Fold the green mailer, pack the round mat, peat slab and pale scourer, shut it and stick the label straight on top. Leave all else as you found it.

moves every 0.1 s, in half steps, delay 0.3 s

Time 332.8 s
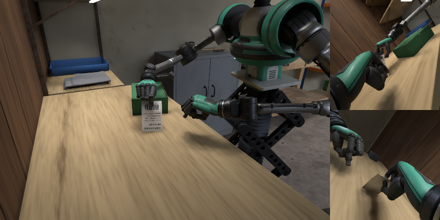C523 R488579435502576435502435424000t517539606i519550608m506545565r490541557l479541552e532551553 L519586427440574530567567468000t521456580i518452625m506456574r490460566l478462560e648559401

hold
hold
hold
hold
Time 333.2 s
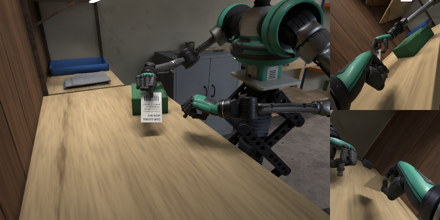C523 R488571435502567426501426433000t517539606i519550608m507545563r490542556l478542551e535555554 L519586427440574530567567468000t521456580i518452625m506456574r490460566l478462560e648559401

R501474512503496498500
R498450524505494496500
R497440535506494495500e474458525
R500452543505496494500e479464529 L501498502500502500500
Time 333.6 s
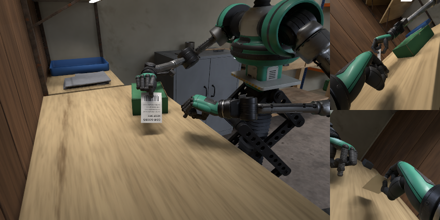C523 R488571435502567426501426433000t517539606i519550608m507545563r490542556l478542551e535555554 L519586427440574530567567468000t521456580i518452625m506456574r490460566l478462560e648559401

R498460550504496495500e487474533 L488480514499510498500e461484462
R495470556 L473460528499518498500e437474440
R493482563 L464448535498524497500e420470435
R494490568 L462450536498524497500e414476447
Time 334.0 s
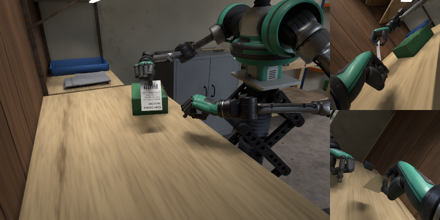C523 R488561442507570429501429430000t517539606i519550608m507545563r490542556l478542551e531549560 L519585427440574530566567467000t521456580i518452625m506456574r490460566l478462560e648559401

R496492571 L462456539498522497500
R496492571 L460464543499522498500
R496494571 L458472547499520498500
R495498569 L456480551497518500500
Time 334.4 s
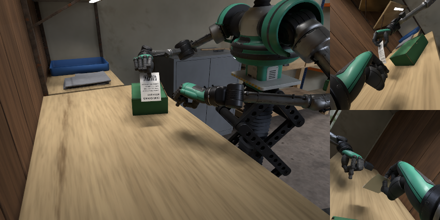C523 R486557453508570429501429430000t517539606i519550608m507545563r490542556l478542551e531547570 L512577434446576537562565457000t521456580i518452625m506456574r490460566l478462560e636553390

R495504569502500499500e510494533 L455490552497516500500
R495504569 L451494555499516498500
R493508570503500500500 L450494556499516498500
R493512570 L450494556500516500500
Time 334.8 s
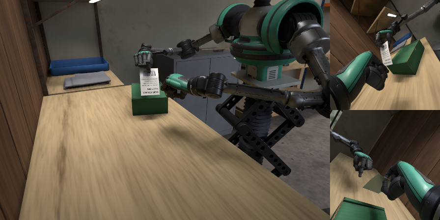C523 R485556468508570429501429430000t517539606i519550608m507545563r490542556l478542551e534547580 L502571445454577544556563447000t521456580i518452625m506456574r490460566l478462560e620553387

R494512568 L449494555498516501500
R494510565 L453494551498514501500
R497508542 L471496535497510500500
L491498514
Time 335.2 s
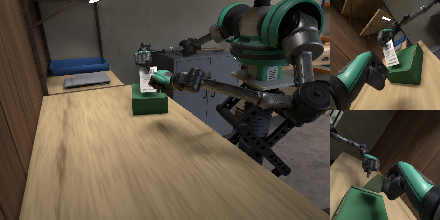C523 R483558482508571430501430429000t517539606i519550608m507545563r490542556l478542551e538546588 L492570456460578548550563440000t521456580i518452625m506456574r490460566l478462560e604558392

hold
L505500496501498502500
hold
L503500500
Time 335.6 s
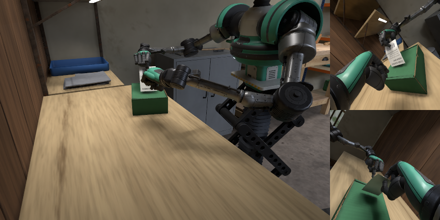C523 R482560490508571430501430429000t517539606i519550608m507545563r490542556l478542551e541547593 L486570462464579549547561436000t521456580i518452625m506456574r490460566l478462560e593560397

R503500500501500502500
R503502500 L501500502
R501516504e491500489 L497504512
R497530510 L491508524
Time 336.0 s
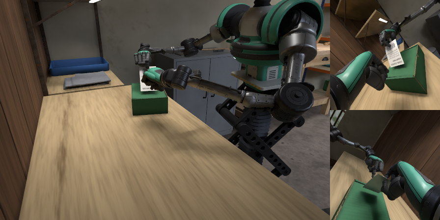C523 R482559489508571430501430428000t517539606i519550608m507545563r490542556l478542551e540547592 L486570462463579550547562437000t521456580i518452625m506456574r490460566l478462560e594560397

R497536520 L488510534
R498532527 L490510536
R499530528502500499500 L491512537
R498528524504500499500 L492512536
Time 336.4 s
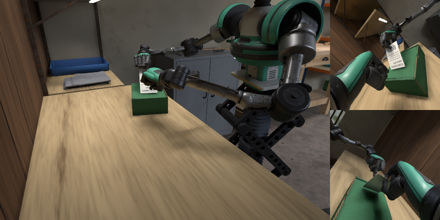C523 R481563490508572431501431428000t517539606i519550608m507545563r490542556l478542551e540547593 L485571465463579550547562437000t521456580i518452625m506456574r490460566l478462560e592561398

R500528520506500501500 L494512538
R501528517506500501500 L495512539
R501526514504500502500 L495512536
R501524512504500502500 L496512534
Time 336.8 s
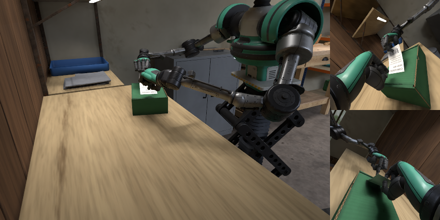C523 R480569495508573432501432427000t517539606i519550608m507545563r490542556l478542551e542548593 L482573472463579550547562437000t521456580i518452625m506456574r490460566l478462560e589562402

R503520508 L498512527
R504518505503500500500 L499512521e483502513
R502510503 L501512514
L502510509
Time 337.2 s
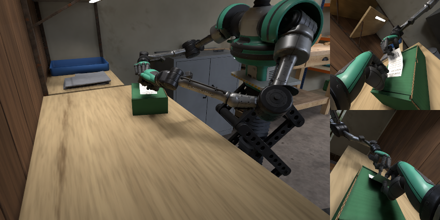C523 R480574498507575434502434425000t517539606i519550608m507545563r490542556l478542551e543549594 L481575479463579549547562437000t521456580i518452625m506456574r490460566l478462560e586564405

L502506506
hold
hold
hold
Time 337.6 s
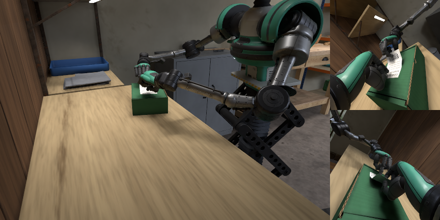C523 R480576499508575435502434425000t517539606i519550608m507545563r490542556l478542551e543550594 L480578482463579550547562437000t521456580i518452625m506456574r490460566l478462560e584565407

hold
hold
L504500499
R504502499
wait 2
Rt503512494r500501499
hold
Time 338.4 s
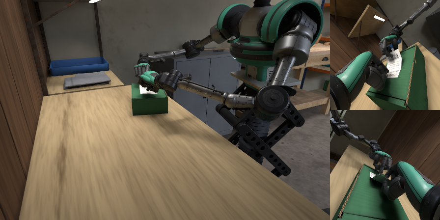C523 R480576499507575435502434425000t517539606i519550608m507545563r490542556l478542551e543550594 L480578482463579549547562437000t521456580i518452625m506456574r490460566l478462560e585565407

L503502500
L503508500
L504512502
L504514502
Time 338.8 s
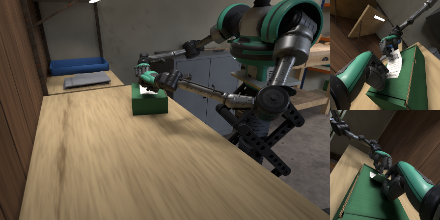C523 R480576499508575435502434425000t517539606i519551608m507545563r490543556l478542551e543550594 L480578482463579550547562437000t521456580i518452625m506456574r490460566l478462560e585565407

L503512500
L503510500
L503510500
hold
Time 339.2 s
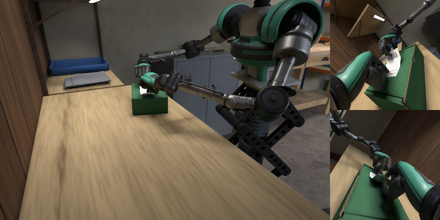C523 R480576499508575435502434425000t517539606i519551608m507545563r490543556l478542551e543550594 L480580482463579549547562437000t521456580i518452625m506456574r490460566l478462560e585565407

L501508502
Li500502499
hold
Rt502509495i502492494
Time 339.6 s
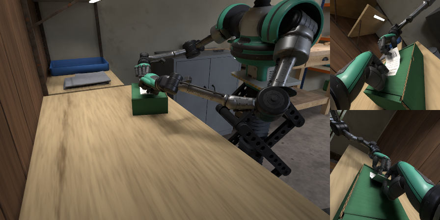C523 R480576499507575435502434425000t517539606i519551608m507545563r490543556l478542551e543550594 L481580482463578550547562437000t521456580i517451625m506456574r490460566l478462560e585566408

R501498502t501503498i501497498 Li499499500
Rt500499500i500501500
R501496502t500498500
Rt500497500i499502500
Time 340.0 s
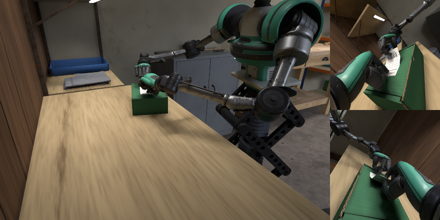C523 R480576499507575435502434425000t517539606i519551608m507545563r490543556l478542551e543550594 L480580482463578550547562437000t521456580i517452624m506456574r490460566l478462560e585566408

R501496502t500497500i499503500
R501496502t500494501i499507500m500500502r500499501l500499501
R501496504t500489501i498512500m500501504r500499502 Li499498501
R500498507t500488499i499511500m500500505r500498506l501498505
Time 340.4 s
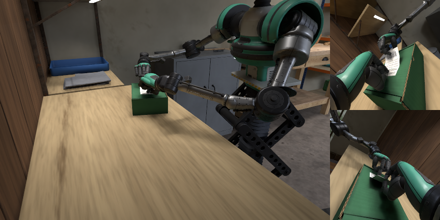C523 R480576499507575435502434425000t517537606i519552608m506545563r490543556l478542551e543549594 L480580482463578550547562437000t521456580i517452624m506456574r490460566l478462560e585566408

R500498513t500490499m500500506r500499504l501499504 Li499499500
R501498517t501494498m500499505l501498504e492492496 Li500503499
R499500521m500499505r500501504l500499504
R498500524t500499498m500499504
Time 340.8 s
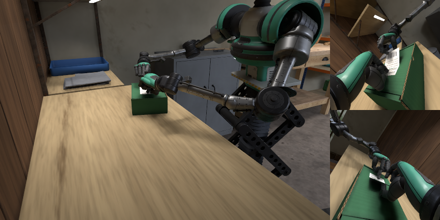C523 R480575499507575435502434425013t517526608i518563608m506546566r490541558l478540553e543549594 L480581482463578550547562437000t521456580i517449625m506456574r490460566l478462560e585566408

R497500530t500501498 Li500505498
R498498534t499502498r500500502l501501501
R496496541t500502498 Li501506498
R496494544t500502499r500499501 Li501505498
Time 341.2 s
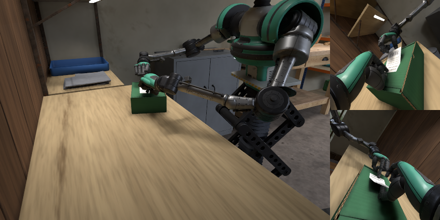C523 R480575502508575435502434425019t518521607i518566608m506544573r490541564l478538558e544548595 L480581482463578550547562437000t521456580i517448626m506456574r490460566l478462560e585566408

R495484549t500502500r500499501 Li501505498
R495476549t500502500
R497480535t499502500
hold
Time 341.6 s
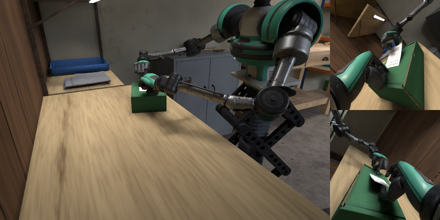C523 R478574510507575435502434425017t517523605i518566608m506544574r490541566l479539559e545547598 L480581483463578550547562437000t521456580i517451625m506456574r490460566l478462560e585566408

hold
Rt500501500 Li500504498
Li500503498
hold
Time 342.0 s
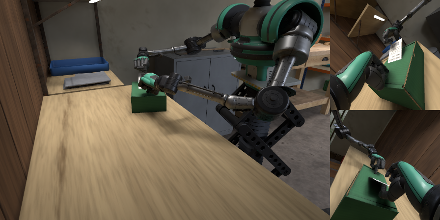C523 R477571517507575435502434424014t517526605i518566608m506544574r490540566l479539559e546545601 L480580483463578550547562437000t521456580i517452625m506456574r490460566l478462560e585566408

Rt500500501 Li500502499
R503500498
Rt500499502 Li500501499
Li500501499
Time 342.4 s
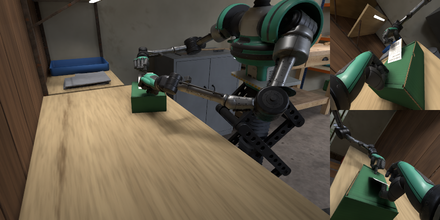C523 R477571517508575435502434424013t517527605i518566608m506544574r490540566l479539559e546545601 L480580483463578550547562437000t521456580i517452624m506456574r490460566l478462560e585566408

Li500500499
Rt501499500
Li499500499
Rt500505500i500495500 L503500498i499499500
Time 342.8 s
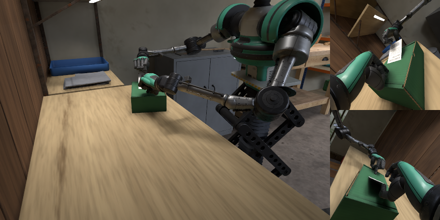C523 R477571516508575435502435424014t517526607i518566608m506544574r490540566l479539559e546545601 L480580483463578550547562437000t521456580i517452625m506456574r490460566l478462560e585566408

Rt500505500 L503490498
Ri500495500 L504480492
Rt501503500i501495500 L507472482500502500500i499497500
Rt500502500i501495500 L509472473i500499500
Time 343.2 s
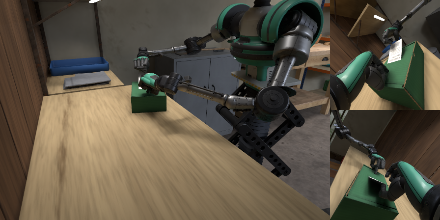C523 R477571516508575435502435424011t517528607i518564608m506544574r490540566l479539559e546545601 L480580482463579550547562437000t521456580i517451625m506456574r490460566l478462560e585566408

Rt500502500i501495500 L513474467500504500500
Rt500503500i501495500 L513476467
Rt500504499i500495499 L513476467i500499500
Rt500504499i500496499 L512482476
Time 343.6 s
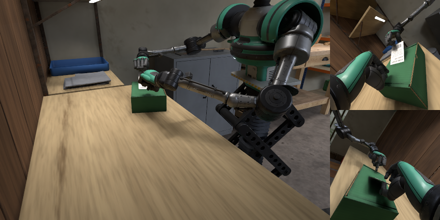C523 R477571516508575435502435424004t518532607i519557608m507544574r490540566l479539559e546545601 L481575479463579550546562436000t521456580i517454624m506456574r490460566l478462560e585564405

Rt500504500 L507490487i500499500
Rt500501500 Li500499500
Rt500501499i500498499m500500499r500500499
Rt500504496i501494496m500500497r500500497l500500497 Li500499500
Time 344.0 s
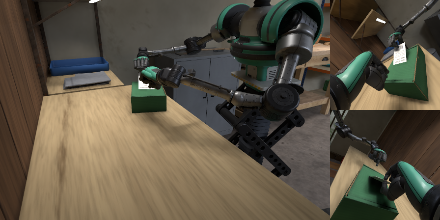C523 R477571516508575435502435424000t518536606i519552608m507544574r490540566l479539559e546545601 L483571473464579550546562436000t521456580i518455624m506456574r490460566l478462560e588562402

Rt501507495i502492495
Rm500500497r500500497
R504498499t501508496i501493496m500500497r500500497l501501498 Li500499500
R504490492503496500500m500500497l501501498
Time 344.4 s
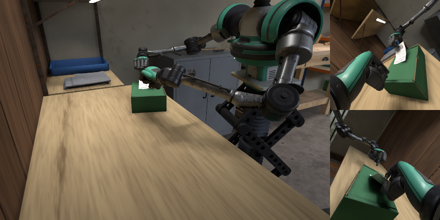C523 R477571516508575435502435424000t518538605i519550606m507544572r490540564l479539558e546545601 L483571473464579550546562436000t521456580i518455623m506456574r490460566l478462560e588562401

R505478484506492501500t501509496i501492496m500500497r500500497l500501498
R506468475507492502500m500500497l500500498e471482479
R508464468510496503500t501509496m500500497r500501497l500500498
R510466460508500501500
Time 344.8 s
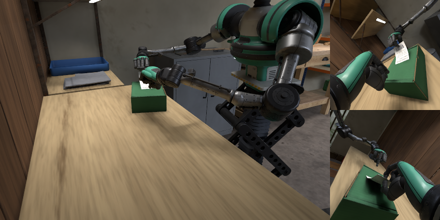C523 R477570515509576436503435424000t518538605i522549606m507544568r490540561l479540555e546545600 L483571473464579550546562436000t521456580i518455623m506456574r490460566l478462560e588562401

R512474450506500501500m500500497r500501498l500501498
R511488446
R511500446501500502500
R510506460i501492494m500501499r500501499l500501499
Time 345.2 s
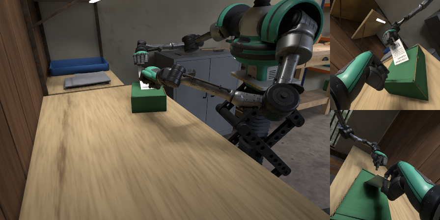C523 R478564510509580440506440421000t517538606i520549607m507544565r490541558l479540553e542541599 L483571473464579550546562436000t521457580i518455623m506456574r490460566l478462560e588562401

R506506478
hold
R504502499r499501499
hold
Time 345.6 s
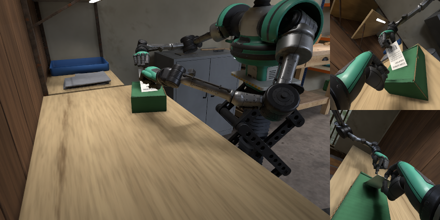C523 R480563499509580441506441420000t517538606i520550607m507545563r490542557l478542551e540542595 L483571473464579550546562436000t521457580i518455623m506456574r490460566l478462560e588562401

hold
hold
hold
hold
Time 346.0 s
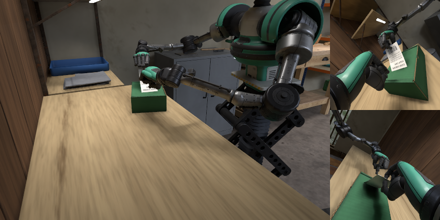C523 R480564499509580441506440420000t517538606i520550608m507545562r490543556l478542551e540543595 L483571473464579550546562436000t521457580i518455623m506456574r490460566l478462560e588562401

R502500503
hold
hold
R503500500
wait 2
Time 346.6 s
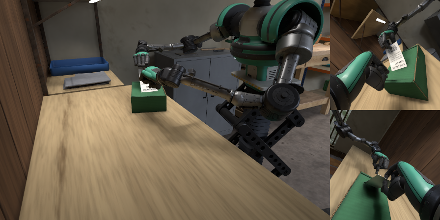C523 R480564499509580441506440420000t517538606i520550608m507545562r490543556l478542551e540543595 L483571473464579550546562436000t521457580i518455623m506456574r490460566l478462560e588562401

R502490499493506500500
R502482499484514499500
R502486496480518497500
R504496492480516497500 L502500503
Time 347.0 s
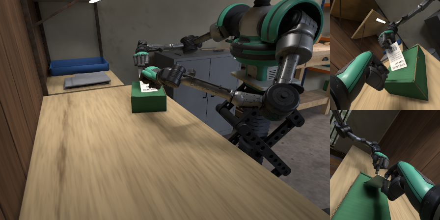C523 R480564499509580441506440420000t517538606i520550608m507545562r490543556l478542551e540543595 L483571473464579550546562436000t521457580i518455623m506456574r490460566l478462560e588562401

R504512495e504516492 L500502510
R503522500494504499500e497510490 L498506517
R500528513 L495508524
R500528523t503509496 L493510528
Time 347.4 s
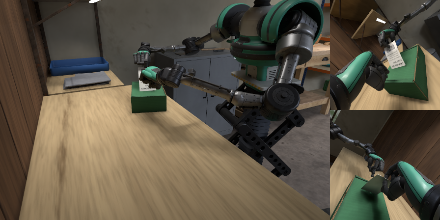C523 R479561498504573432498432427000t517538606i520550608m507545562r490543556l478542551e544546597 L483571473464579550546562436000t521457580i518455623m506456574r490460566l478462560e588562402

R499528528503500500500 L494510532
R501528524 L495512536
R500528520506500501500 L497512535
R502528516506500501500 L496512534
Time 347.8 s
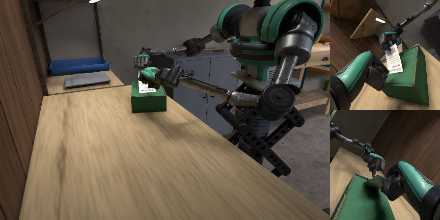C523 R479566499503571430496430429000t517538606i520550608m507545562r490543556l478542551e545547598 L482572477464579550546562436000t521457580i518455623m506456574r490460566l478462560e586563404

R503528513506500501500 L497512532
R503524510 L499512531
R502520509503500500500 L499510526
R502516506 L501510522
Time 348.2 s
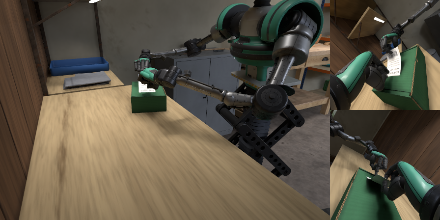C523 R478571504503573432497432427000t517538606i520550608m507545562r490543556l478542551e546548599 L480575484464579550546562436000t521457580i518455623m506456574r490460566l478462560e583564407

R502510503 L502508516
R503504500501500502500 L501508512
hold
L502502503
